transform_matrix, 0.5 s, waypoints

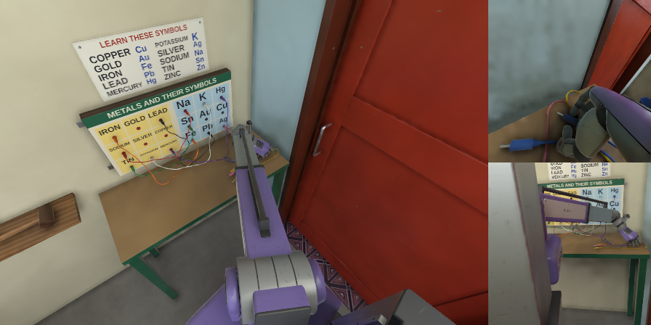R 556 -556 -2, 24 -37 -90, -90 -43 -6, 7, tips 18 29 104, 18 66 105, 7 37 86, -9 31 78, -18 32 70. Base. Camera 13 115 855, 48 -46 -74, -69 -72 0
matrix: 0.362 -0.901 0.241 0.556 -0.822 -0.430 -0.373 -0.556 0.439 -0.063 -0.896 -0.002; gripper: 0.007; thumb: 0.018 0.029 0.104; index: 0.018 0.066 0.105; middle: 0.007 0.037 0.086; ring: -0.009 0.031 0.078; little: -0.018 0.032 0.070
base: 0.000 0.000 0.000

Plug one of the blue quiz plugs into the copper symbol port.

matrix: 0.363 -0.900 0.242 0.555 -0.823 -0.431 -0.371 -0.555 0.438 -0.064 -0.897 -0.011; gripper: 0.001; thumb: 0.018 0.034 0.104; middle: 0.007 0.036 0.086; ring: -0.009 0.031 0.077; little: -0.018 0.032 0.071
